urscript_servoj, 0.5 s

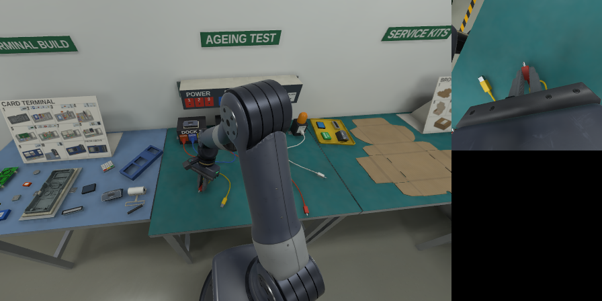R joints -21 39 93 20 60 -132, 405 204 30, -27 22 -94, 62 78 0, 13. Torso joints 429. Base. Head -6 47. Camera 21 146 654, 68 -7 -73, -10 -99 0
servoj([-0.3660, 0.6750, 1.6281, 0.3524, 1.0531, -2.3106])
rq_move(224)
set_torso([0.429])
set_base([0.000, 0.000, 0.0000])
set_head([-0.1045, 0.8206])

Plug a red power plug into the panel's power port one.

servoj([-0.3636, 0.4870, 1.7148, 0.4214, 1.0021, -1.8645])
rq_move(255)
set_base([0.000, 0.000, -0.0002])
